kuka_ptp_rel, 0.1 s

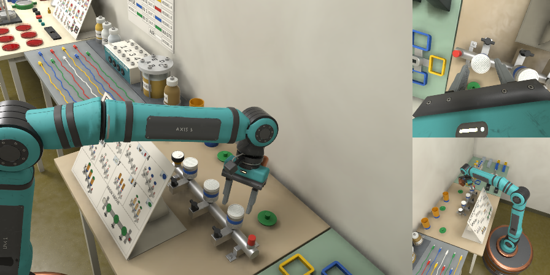R joints 65 9 91 -13 92 -48, 285 -605 139, -30 9 -95, 27 96 0, 58. Base. Camera -437 -614 901, 79 12 -61, 19 -98 5

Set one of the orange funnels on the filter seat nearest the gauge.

PTP_REL {A1 -1.55, A2 0.76, A3 -1.60, A4 1.38, A5 2.07, A6 5.69}
